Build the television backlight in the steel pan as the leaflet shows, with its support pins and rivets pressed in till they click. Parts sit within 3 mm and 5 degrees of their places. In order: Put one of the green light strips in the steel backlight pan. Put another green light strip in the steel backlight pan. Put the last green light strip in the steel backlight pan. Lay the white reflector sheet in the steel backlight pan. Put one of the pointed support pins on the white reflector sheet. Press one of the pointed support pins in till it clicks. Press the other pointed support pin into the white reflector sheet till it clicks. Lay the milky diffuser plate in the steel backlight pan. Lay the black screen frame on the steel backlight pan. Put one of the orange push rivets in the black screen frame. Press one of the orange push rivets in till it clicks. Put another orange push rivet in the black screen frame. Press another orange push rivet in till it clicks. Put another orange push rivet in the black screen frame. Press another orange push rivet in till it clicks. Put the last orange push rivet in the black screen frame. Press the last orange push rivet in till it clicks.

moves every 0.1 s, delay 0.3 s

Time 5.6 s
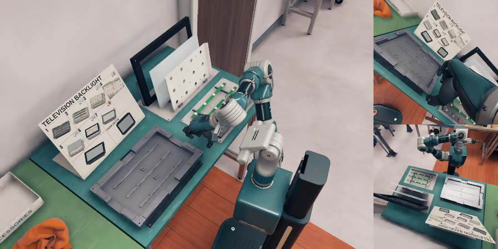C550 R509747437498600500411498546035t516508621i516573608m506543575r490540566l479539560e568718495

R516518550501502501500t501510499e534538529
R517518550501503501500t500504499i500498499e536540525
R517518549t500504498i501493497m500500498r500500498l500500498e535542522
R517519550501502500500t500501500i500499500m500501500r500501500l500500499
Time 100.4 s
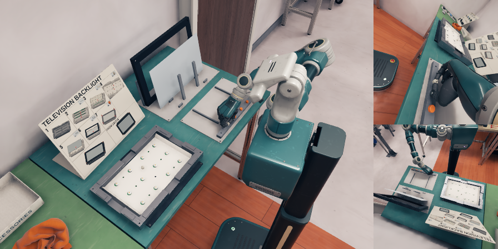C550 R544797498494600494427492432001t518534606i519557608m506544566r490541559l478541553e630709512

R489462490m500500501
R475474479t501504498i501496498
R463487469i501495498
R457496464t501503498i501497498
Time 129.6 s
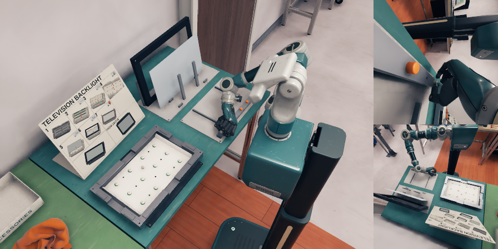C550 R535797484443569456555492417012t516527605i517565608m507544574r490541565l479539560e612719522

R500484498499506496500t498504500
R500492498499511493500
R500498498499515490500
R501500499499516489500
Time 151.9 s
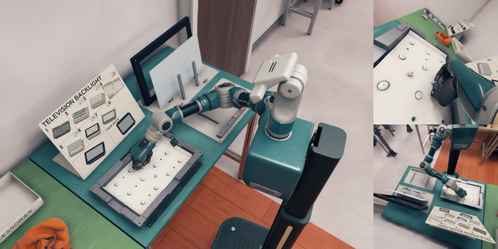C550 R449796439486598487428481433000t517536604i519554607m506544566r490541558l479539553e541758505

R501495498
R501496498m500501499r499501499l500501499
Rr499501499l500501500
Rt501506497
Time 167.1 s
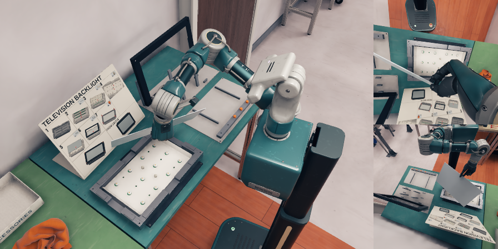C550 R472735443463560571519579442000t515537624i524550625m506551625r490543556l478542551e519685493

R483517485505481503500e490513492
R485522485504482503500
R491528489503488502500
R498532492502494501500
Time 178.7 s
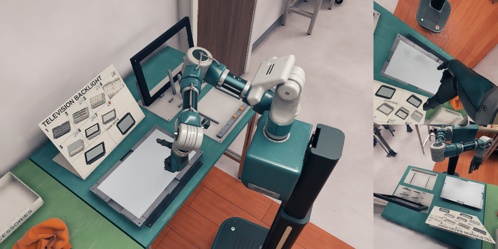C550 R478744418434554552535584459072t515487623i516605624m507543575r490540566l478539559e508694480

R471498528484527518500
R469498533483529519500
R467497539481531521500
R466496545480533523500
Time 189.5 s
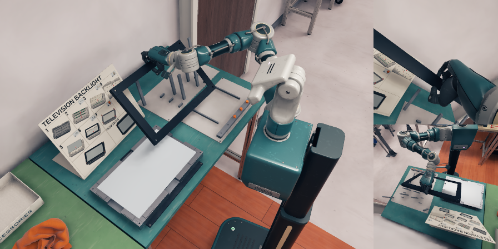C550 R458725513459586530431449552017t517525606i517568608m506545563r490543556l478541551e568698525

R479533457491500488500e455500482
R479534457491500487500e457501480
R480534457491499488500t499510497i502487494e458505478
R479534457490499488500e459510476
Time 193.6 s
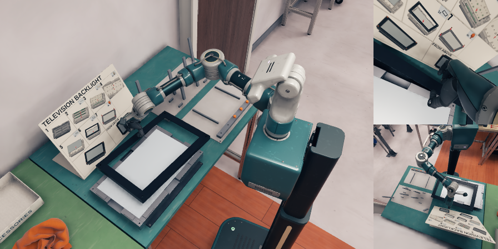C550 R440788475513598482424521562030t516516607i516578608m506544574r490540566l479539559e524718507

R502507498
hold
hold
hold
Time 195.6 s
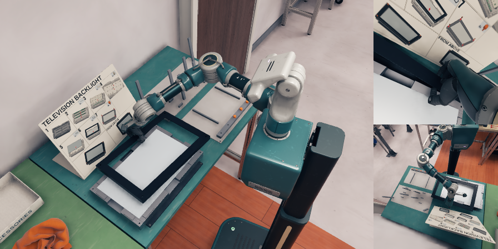C550 R440793474514597482425522562020t516522607i517570608m506544574r490540566l479539559e524720506

Rt501511496i502489495r500500497
Ri502489495m500500497r500500497l500500497
Rt501512496i502487495m500500497r500500497
Rm500500497r500500497l501501498
R501499499m500500497r500500497l501501498
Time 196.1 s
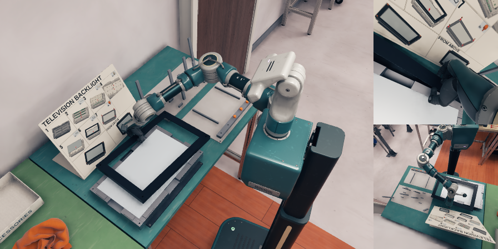C550 R440793474514597482425522562017t517524606i517568608m506544571r490540563l479539557e524720506

R501493499501499500500m500500497r500500497l500501498
R500486498
R499482496502498499500i502487494m500500497r500501497l500500498
R498483493
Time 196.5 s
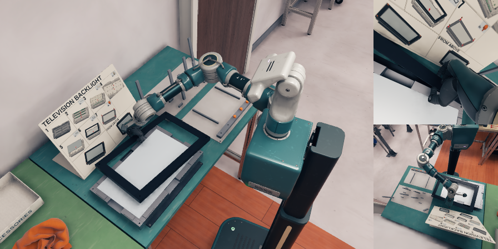C550 R440793474513598482424522562017t517524606i517568608m507544568r490540560l479540555e524720506

R494488487501498499500m500500497l500501498
R492494482
R490497478500499499500m500501498r499501499l500501499e484495485
R490498477500499499500
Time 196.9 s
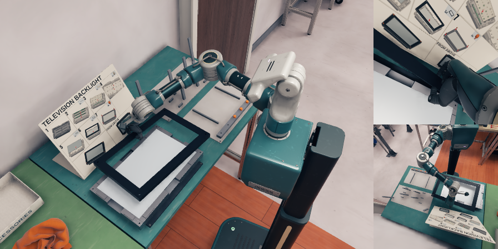C550 R439786472514598485423520561017t517524607i517568608m507544565r490541557l479541552e523717505

R490498478501499499500
R491499478r500502499
R491499478501499500500
R490499478
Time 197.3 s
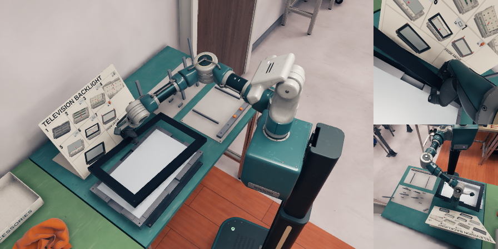C550 R435785464516598486422521559017t517524607i517568608m507545562r490542556l478542551e518715500

R490499479
R492499481
R496499488
R499500495500499500500
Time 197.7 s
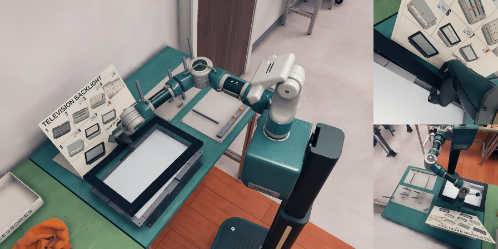C550 R431785455516598487422520559017t517524607i517568608m507545562r490543556l478542551e511716492

hold
hold
hold
hold
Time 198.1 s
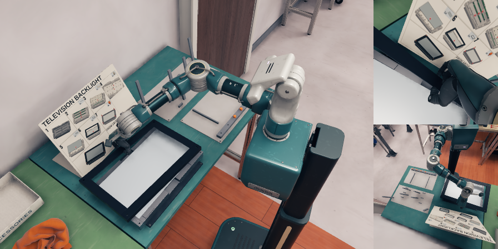C550 R429784452516598487421520558017t517524607i517568608m507545562r490543556l478542551e510716490

R501501498501499498500
R502503498502498497500
R502504497502498497500
R502505497502498497500i503486493
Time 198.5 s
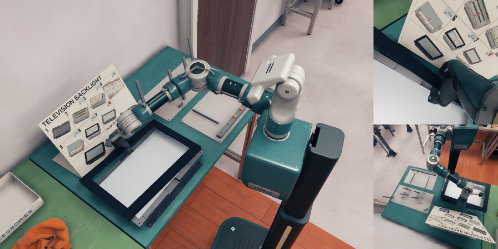C550 R429784452516598487421520558017t517524607i517568608m507545562r490543556l478542551e510716490

R502505497502497497500
R502505497502497497500
R502506498
R501508498
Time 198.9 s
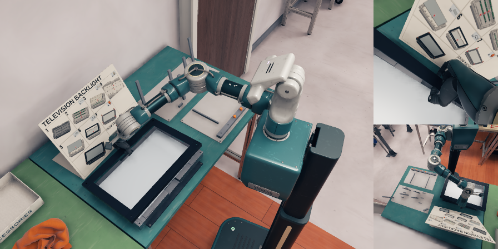C550 R430786451521597492420522556017t517524607i518568608m507545562r490543556l478542551e509717488

R501510499
R501510499e499502498
R502507501e500500500
R503502502e501498502
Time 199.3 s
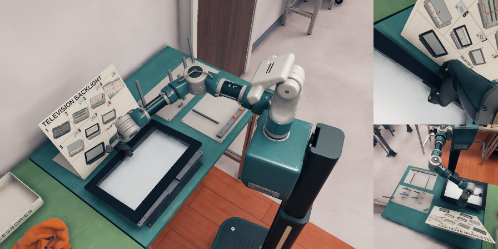C550 R431789451522597493420522555017t517524607i518568608m507545562r490543556l478542551e508718487

R504500504
R504500504
R503502502499500501500
R502504500498500501500
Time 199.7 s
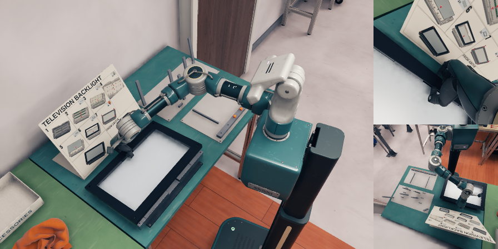C550 R431791452522597493420522555017t517524607i518568608m507545562r490543556l478542551e509718488

R502505500498500501500
R501504499498500501500
R502503498
R504501497
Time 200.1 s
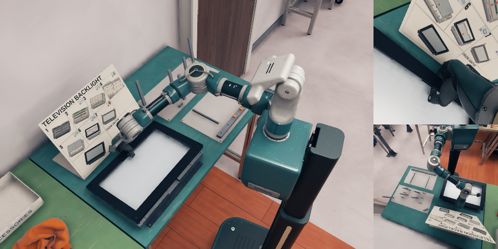C550 R432792453521597491419522555017t518524607i518568608m507545562r490543556l478542551e510719489

R505500495
R505500495
R503500496501500501500t498511497
R502501498502500503500
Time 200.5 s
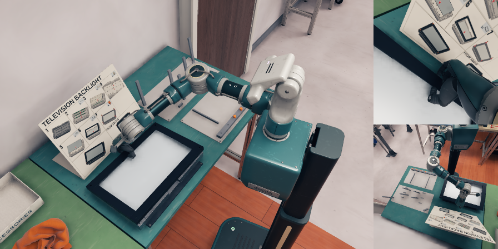C550 R433793452520597490419522554017t518524607i518568608m507545562r490543556l478542551e510720490

R501501498502500504500
R501501498502500503500
R500501498502500503500
R501501498503500503500
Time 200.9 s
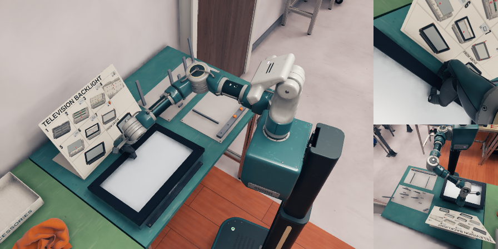C550 R434793452517598492418519555017t517524607i518568608m507545562r490543556l478542551e511720491

hold
hold
hold
R500501499500500501500t500505499i501493497
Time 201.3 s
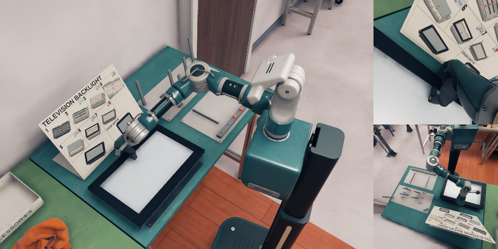C550 R434793452513599495418513556017t517524607i518568608m507545562r490543556l478542551e511719491

Rt500501500i500499500
Rt500499500i500501500
Rt500498500i500502500
Rt499497500i500502499
Rt499496500i500502499
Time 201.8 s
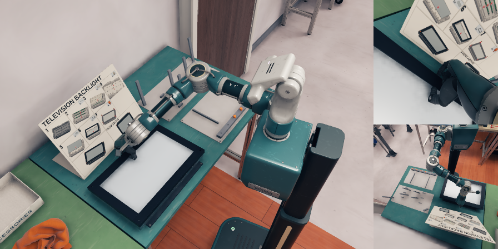C550 R434793452512599495418512556018t517524607i518569609m507545562r490543556l478542551e511719491

R501501498t497492501i499508499m500499504r500498504l501498502
Rt498491502m500498507l501498503
Rt498492501i499505500m500499508r500498507l500498506
Rt500495501m500500506r500500504
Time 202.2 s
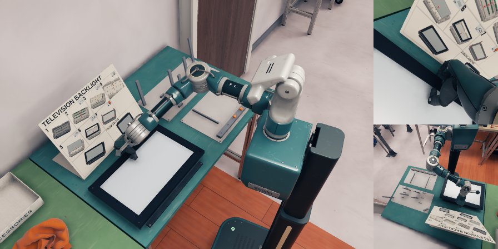C550 R433793451512599495418513556025t516519607i517573608m507545563r490543556l478541552e511719491

R501502499t501497500m500500505r500500504
Rt502499500l501500502
R501497499t502500500r500500502
R502489498t502501500r500500502l501500502
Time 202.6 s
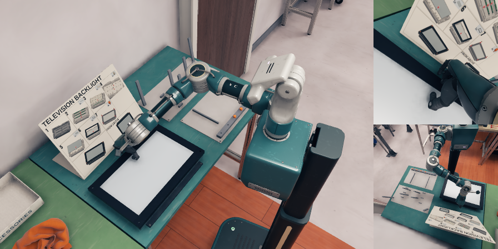C550 R433793451512599495418513556034t514512608i516578608m507543571r490541563l478539557e511719491

R508479498t501503499l500500501e503483506
R518472498t500504499r500499501
R529468498
R537467497
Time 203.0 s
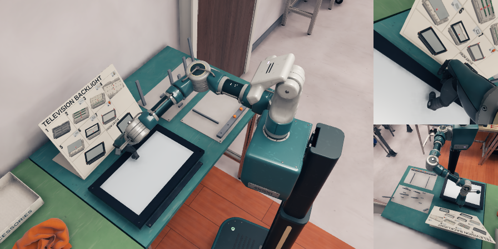C550 R435789451512599495418513556032t516513608i516578608m506543574r490541565l479539559e512717492

R541467496
R542467496e519476517
R541468496
R540470496
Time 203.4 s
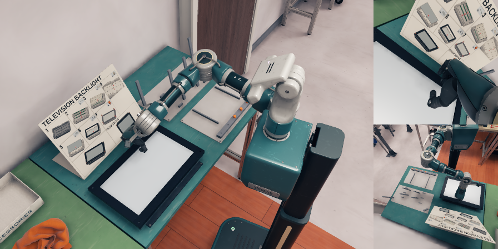C550 R448775451511599495418512556030t516516607i516578608m507543574r490540566l479539559e518708500

R535474496
R527480497
R517488497
R507495498
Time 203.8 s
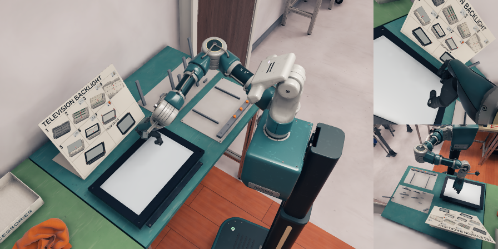C550 R463764450511599495418512556030t516516607i516578608m507543574r490540566l479539559e524702505

hold
hold
hold
hold
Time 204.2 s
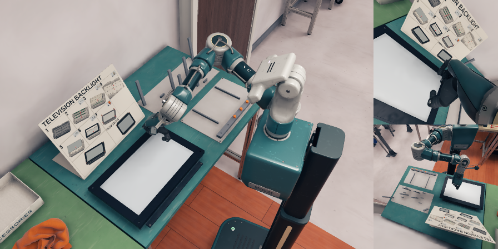C550 R468759450512599495418512556030t516516607i516578608m506543574r490540566l479539559e528699508

R509503506500495500500t501505499i500494500
R517505516500491501500t502510499i501489500
R527507527500486503500t501512500i501488500e546504531
R533508533500482504500t500501499i500499499e560507534
R538509536499480504500t500503499i501498498m500500498r500500498l500500498e573511533
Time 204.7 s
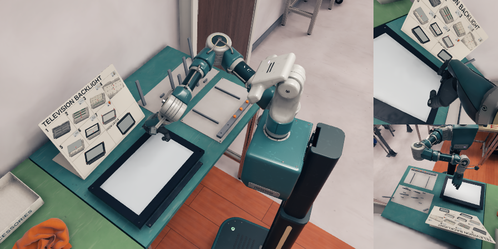C550 R469760450512599495417513554028t516517607i516577608m506543574r490540566l479539559e529699509

R540510536499480503500t500497500i500498500m500500501r500500501l501500500
R541509535499480503500t500502501r500500501l500500501
R543510534500480503500t501503500r500500501
R545509533500480503500t500503500
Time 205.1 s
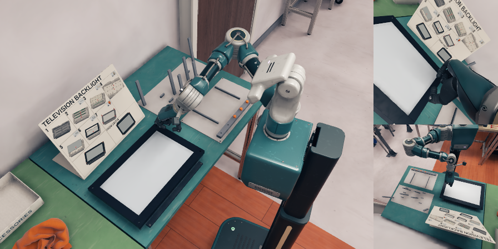C550 R481763464508600497406509533016t517525606i517569607m507543573r490540565l479539559e552702522

R547509532499480503500t500503498i501495498m500500498r500500499l500500499
R548509530499480503500t500501500i500499500m500501500r499500500l501500500
R548509530499481504500t500502500i500498500m500501500r500500499l501500499
R548510529499481504500t500500501i499502501r500500501l501500500
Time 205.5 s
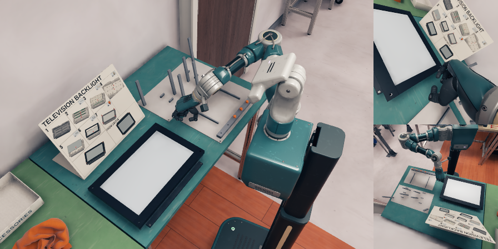C550 R501767480504600499400504502011t517528606i517565608m507543575r490540566l478539560e596712527

R549511529500481503500
R550515526500481503500e553514463
R549517524500481503500i500501500e544513465
R548521522499481503500e536513468
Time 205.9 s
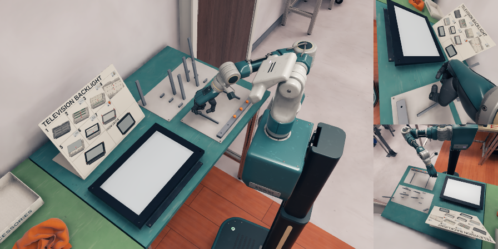C550 R520770493499600497403498476009t517530606i518564608m507544574r490540566l479539559e627718515

R548524521500482502500e528510472
R544527519500484502500e521509477
R538529516500486502500
R523529509500491501500
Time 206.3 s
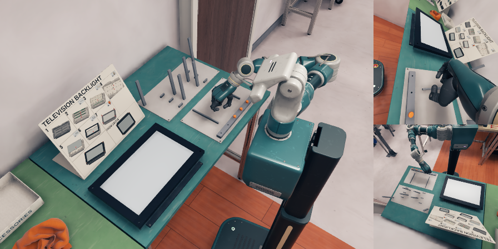C550 R538776503496600496411495455010t517529606i518565608m507544574r490540567l479539559e640722505

R509526503500496500500
R501516500
R499507500
hold
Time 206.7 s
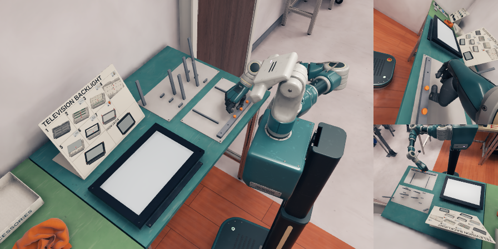C550 R553788509493600495421491439010t517529606i518565608m507544574r490540567l479539559e646725498

hold
hold
hold
hold
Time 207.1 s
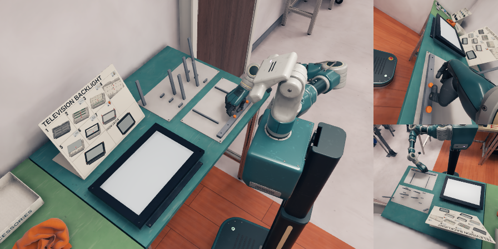C550 R553792510494600495422492439010t517529606i518565608m507544574r490540567l479539559e645725499

R499501499
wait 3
R499506499
R498512500
R499515500
R499513500
R500511499
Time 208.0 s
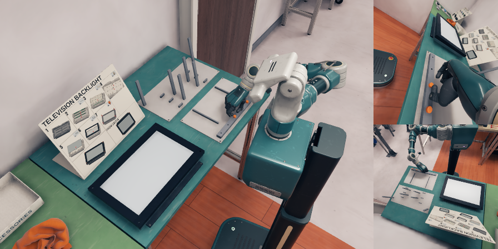C550 R553793510494600495422492438010t517529606i518565608m507544574r490540567l479539559e644724499

R500509499
R500506499
hold
hold
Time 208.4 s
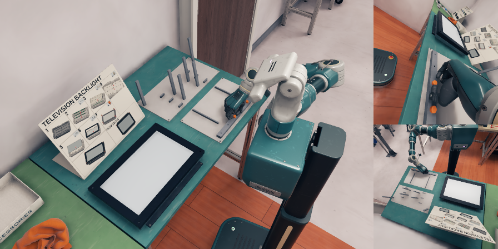C550 R553798510494600495422492438010t517529606i518565608m507544574r490540567l479539559e643724501

Rt500504500i500495500
hold
Rt500504501i500495500
Ri501495500
Rt501497501i501495500
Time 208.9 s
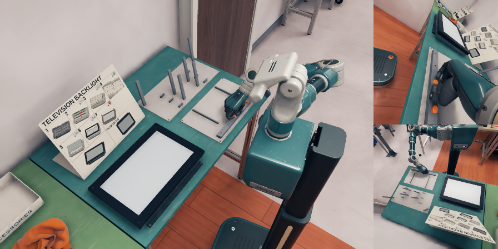C550 R553799510494600495422492439007t517531606i518563608m507544574r490540567l479539559e643724501

Rt500497500i500500499
Rt500500499i500499498m500500499r500500498l500500499
Rt500502499m500500497r500500497l500500497
Ri500498499r500500497
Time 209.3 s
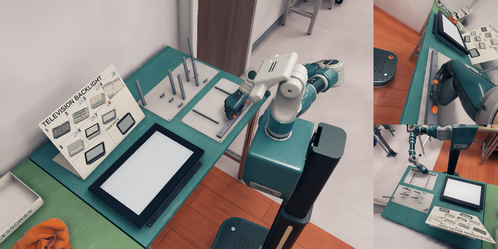C550 R553799510494600495422492438004t517532606i519558608m507544574r490540567l479539559e643724501

Ri500497499m500500497r500500497l500500497
Rm500500497r500500497
Rm500500497l500501498
Rt500501500m500500497r500501498
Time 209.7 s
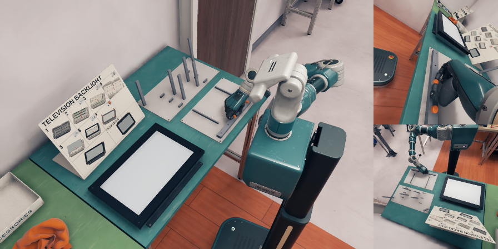C550 R553799510494600495422492438003t517533605i518558607m507544571r490540563l479539557e643724501

R499497499m500500497l500501499
R499490499e503503496
R499481499r500501499e506503493
R500472498
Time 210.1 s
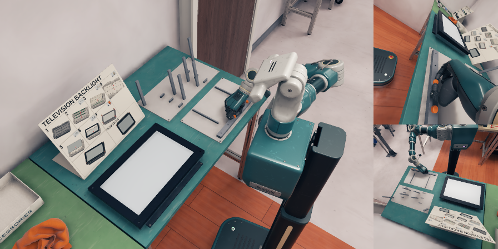C550 R553798510494600495422492438003t517533606i518558607m507544567r490541560l478540554e643724501

R499464498
R496459498
R485464497
R469475493
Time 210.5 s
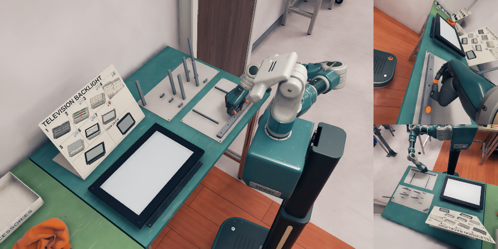C550 R553790510494600495422492439003t517533606i518558607m507544566r490541560l478540554e645725499

R454487491e469495532
R447496490500499500500e462493536
R446500489e456490536
R446501489
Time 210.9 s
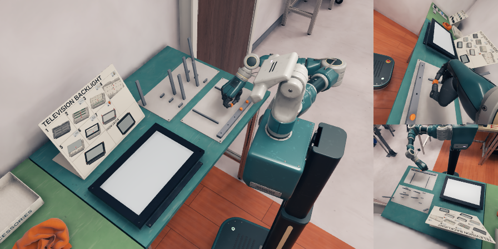C550 R542776508494600495422492439003t517533606i518558607m507544566r490541560l478540554e639722505

R446501489
R446501489
R446501489
R447501489
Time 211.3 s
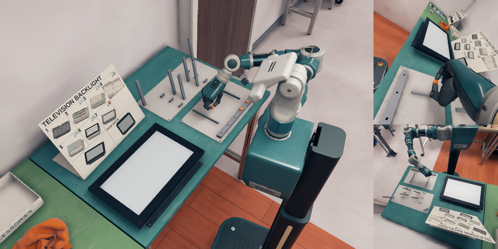C550 R523776504494600495422492438003t517533606i518558607m507544566r490541560l478540554e625719516

R447501488
R447501488e445489510
R447500489e445490506
R447500489e446492502
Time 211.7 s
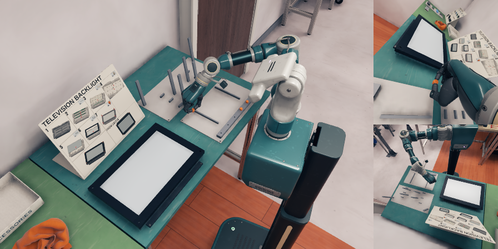C550 R498776499494600494422492438003t517533606i518558607m507544566r490541560l478540554e596713527

R447501489e446494498
R447501489
R454505490
R466515492
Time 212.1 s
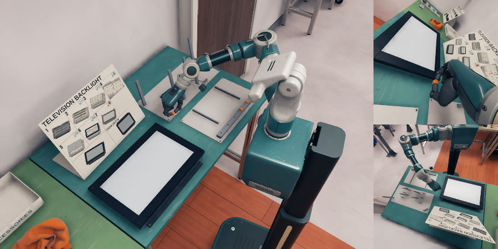C550 R479776495494600494422492438003t517533606i518558607m507544566r490541560l478540554e579710528

R480522495
R492523497
R499517498
R502509499
